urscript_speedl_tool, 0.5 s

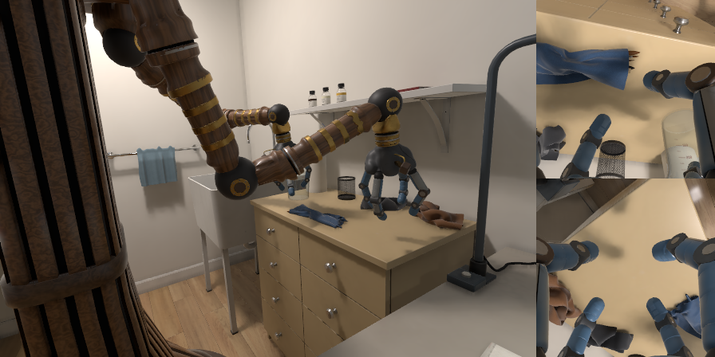R 334 238 734, 13 98 11, -64 0 77, 90, tips 0 -55 179, 54 0 179, 0 54 179, -54 0 179. L 83 230 1070, 14 99 9, -99 13 10, 63, tips 0 42 179, 146 0 157, 0 -41 178, -145 0 159. Base. Camera 494, -1 18 98, 100 7 0

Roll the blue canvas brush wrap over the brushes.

speedl(in_tool([0.000, 0.000, 0.000, 0.00, 0.00, 0.00]), a=5) # right
rq_move(138) # right
set_thumb([0.000, 0.000, 0.000]) # right
set_index([0.000, 0.000, 0.000]) # right
set_middle([0.000, 0.000, 0.000]) # right
set_ring([0.000, 0.000, 0.000]) # right
speedl(in_tool([-0.041, 0.037, -0.009, 0.09, -0.07, 0.42]), a=5) # left
rq_move(172) # left
set_thumb([0.000, 0.000, 0.000]) # left
set_index([0.000, 0.000, 0.000]) # left
set_middle([0.000, 0.000, 0.000]) # left
set_ring([0.000, 0.000, 0.000]) # left
set_base([0.000, 0.000, 0.000])
